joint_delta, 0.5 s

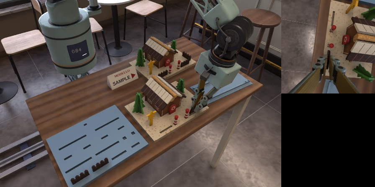R joints -14 57 72 -5 60 -73, 923 205 62, -12 -11 -99, -99 0 12, 6. Torso joints 152. Base. Camera 1289 -323 723, -59 40 -70, 57 82 -1

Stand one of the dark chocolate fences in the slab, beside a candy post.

R501504500501497504494 B500500500
